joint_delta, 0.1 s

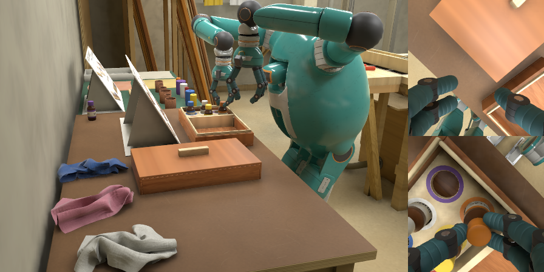R joints 108 43 -80 119 96 -83 -38, 352 -19 96, 1 0 -100, -72 70 -1, 14, tips 0 -15 145, 12 15 146, -12 16 147. L joints 102 99 -69 118 -69 94 0, 385 339 211, 1 -1 -100, 72 -70 1, 37, tips 0 28 146, 12 -26 147, -12 -26 147. Torso joints 453. Base. Camera 779 1414 502, -22 -91 -34, -97 24 0

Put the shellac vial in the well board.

R495497496502493503503486t500515494i500489496m500486495 L500500500500500500500501i500500500m500500500 B500500500
